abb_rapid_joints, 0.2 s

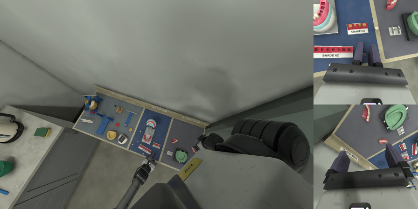R joints -65 10 0 140 4 -74 8, 20 -260 222, 0 0 -100, 0 100 0, 94. L joints 1 32 -80 83 4 0 4, 148 39 35, 19 -77 -61, -97 -24 0, 17. Torso joints 688. Base. Camera 202 -36 961, 27 -23 -94, -65 -76 0
T_ROB_R: MoveAbsJ [-65.4,9.8,0.2,139.8,4.5,-74.2,7.6], vmax, fine, tool0;
T_ROB_R: g_MoveTo 94.0;
T_ROB_L: MoveAbsJ [1.2,31.6,-79.6,83.4,4.3,0.1,4.0], vmax, fine, tool0;
T_ROB_L: g_MoveTo 17.4;
Set_torso [688.4];
Set_base [0.0,0.0,0.0];

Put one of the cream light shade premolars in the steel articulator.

T_ROB_L: MoveAbsJ [3.8,29.7,-81.7,90.3,6.1,-27.3,4.5], vmax, fine, tool0;
Set_base [-0.1,0.0,0.0];
